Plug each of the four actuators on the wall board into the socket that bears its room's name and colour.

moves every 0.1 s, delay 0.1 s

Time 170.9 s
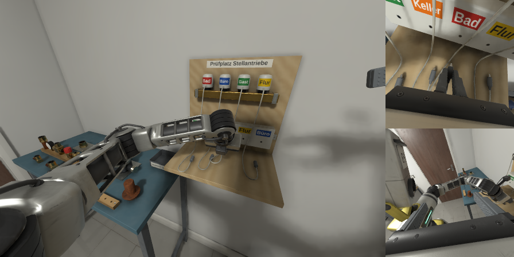C524 R547501275407525527531513594110e613552231 L528575360521578558594500467012e449550332

L450489513
L452489515
L458490518
L471493524
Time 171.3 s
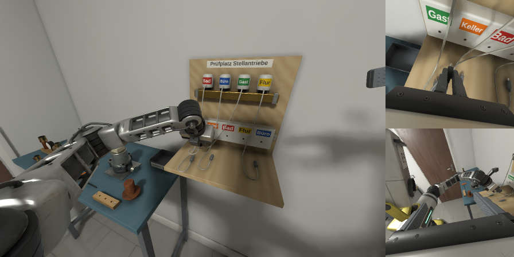C524 R547501275407525527531513594110e613552231 L507570366521578558594500466012e429548328

L484496528e490495496
L495498526e499496500
L500499521501500500500
L502500512
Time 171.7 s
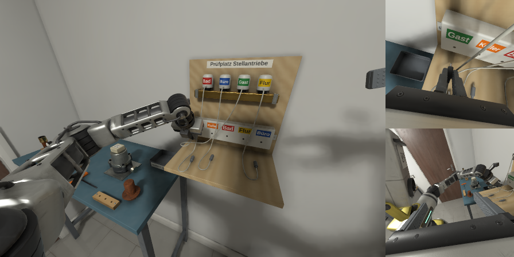C524 R547501275407525527531513594110e613552231 L501569377521579558594500466012e423546326

L501500505
L501500502
hold
hold
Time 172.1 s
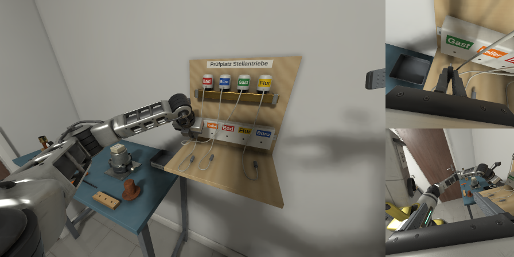C524 R547502275407525527531513594110e613552231 L502569380521578559594500466012e424546327

hold
L501500504500502500500
L503500509500503500500
L505500513500503500500
L506500514500503500500
